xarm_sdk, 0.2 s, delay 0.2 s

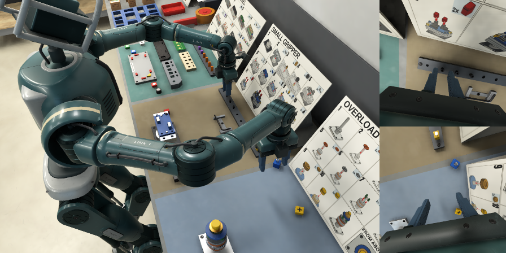R 568 -282 108, 0 -1 -100, 100 0 0, 63. L 583 183 47, 0 0 -100, 0 -100 0, 24. Base. Camera 201 -889 938, 14 71 -69, 96 -26 -7
right.set_servo_cartesian([567.5, -282.2, 108.0, 179.9, 0.4, 90.0])
right.set_gripper_position(484)
left.set_servo_cartesian([583.2, 182.6, 46.8, 179.8, 0.2, 0.3])
left.set_gripper_position(188)
base.move(0.0, 0.0, 0.0)

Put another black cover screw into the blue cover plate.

right.set_servo_cartesian([567.6, -282.2, 108.0, 179.9, 0.4, 90.0])
left.set_servo_cartesian([583.2, 182.9, 32.4, 179.8, 0.1, 0.3])
base.move(0.0, -0.2, 0.0)
